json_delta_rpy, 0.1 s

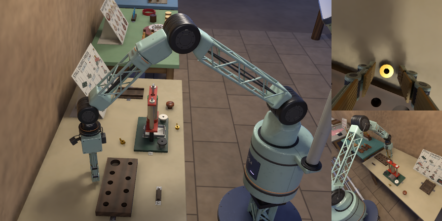R 920 -17 36, 0 0 -100, 0 -100 0, 55. Base. Camera 932 1166 1185, -22 -79 -57, -97 24 4

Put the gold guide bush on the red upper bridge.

{}
